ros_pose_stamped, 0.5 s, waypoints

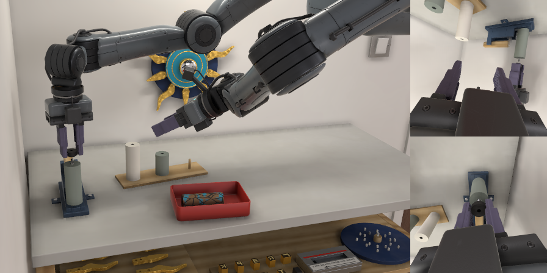R 645 -155 159, 0 0 -100, 99 17 0, 25. L 421 -165 196, 65 -55 -53, 65 76 1, 58. Base. Camera 717 964 609, -31 -88 -35, -95 32 3
right_pose: {position: {x: 0.6447, y: -0.1549, z: 0.1590}, orientation: {x: 0.645, y: 0.764, z: -0.001, w: 0.001}}
right_gripper: {position: 0.0252}
left_pose: {position: {x: 0.4207, y: -0.1655, z: 0.1961}, orientation: {x: 0.302, y: 0.820, z: -0.164, w: 0.458}}
left_gripper: {position: 0.0582}
base: {forward: 0.0000, left: 0.0000, turn_left: 0.000}

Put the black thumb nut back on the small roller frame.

right_pose: {position: {x: 0.6447, y: -0.1546, z: 0.1538}, orientation: {x: 0.536, y: 0.844, z: -0.001, w: 0.001}}
right_gripper: {position: 0.0097}
left_pose: {position: {x: 0.4207, y: -0.1655, z: 0.1962}, orientation: {x: 0.302, y: 0.820, z: -0.164, w: 0.458}}
